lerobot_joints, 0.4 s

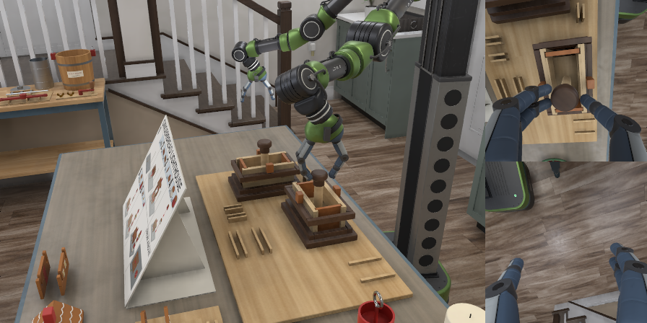R joints 18 37 40 -13 -116 -19, 569 -398 -15, 0 0 -100, 100 0 0, 126, tips 0 -75 146, 12 74 147, -12 74 147. L joints 48 57 34 -30 -115 -55, 478 723 161, 4 0 -100, -100 0 -4, 42, tips 0 30 145, 12 -30 147, -12 -28 146. Torso joints 813. Base. Camera 680 1739 699, -1 -90 -44, -100 3 -4
{"right_j1.pos": 17.7, "right_j2.pos": 37.5, "right_j3.pos": 40.0, "right_j4.pos": -12.6, "right_j5.pos": -115.6, "right_j6.pos": -19.2, "right_grip.pos": 100, "right_thumb_x.pos": 0.0, "right_thumb_y.pos": -74.8, "right_thumb_z.pos": 145.6, "right_index_x.pos": 11.5, "right_index_y.pos": 73.6, "right_index_z.pos": 146.7, "right_middle_x.pos": -11.5, "right_middle_y.pos": 73.6, "right_middle_z.pos": 146.7, "left_j1.pos": 47.8, "left_j2.pos": 56.9, "left_j3.pos": 33.9, "left_j4.pos": -29.7, "left_j5.pos": -115.1, "left_j6.pos": -54.7, "left_grip.pos": 33, "left_thumb_x.pos": 0.0, "left_thumb_y.pos": 30.1, "left_thumb_z.pos": 145.4, "left_index_x.pos": 11.5, "left_index_y.pos": -29.7, "left_index_z.pos": 146.8, "left_middle_x.pos": -11.5, "left_middle_y.pos": -28.4, "left_middle_z.pos": 146.2, "t1.pos": 813.0, "forward.pos": 0.0, "left.pos": 0.0, "turn_left.pos": 0.0}

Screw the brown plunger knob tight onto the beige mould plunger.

{"right_j1.pos": 17.7, "right_j2.pos": 37.5, "right_j3.pos": 40.0, "right_j4.pos": -12.6, "right_j5.pos": -115.5, "right_j6.pos": -19.2, "right_grip.pos": 100, "right_thumb_x.pos": 0.0, "right_thumb_y.pos": -74.8, "right_thumb_z.pos": 145.6, "right_index_x.pos": 11.5, "right_index_y.pos": 73.6, "right_index_z.pos": 146.7, "right_middle_x.pos": -11.5, "right_middle_y.pos": 73.6, "right_middle_z.pos": 146.7, "left_j1.pos": 47.9, "left_j2.pos": 57.2, "left_j3.pos": 33.4, "left_j4.pos": -29.3, "left_j5.pos": -115.1, "left_j6.pos": -54.2, "left_grip.pos": 29, "left_thumb_x.pos": 0.0, "left_thumb_y.pos": 26.1, "left_thumb_z.pos": 145.4, "left_index_x.pos": 11.5, "left_index_y.pos": -24.7, "left_index_z.pos": 146.8, "left_middle_x.pos": -11.5, "left_middle_y.pos": -25.9, "left_middle_z.pos": 146.2, "t1.pos": 813.0, "forward.pos": -0.1, "left.pos": 0.0, "turn_left.pos": 0.0}
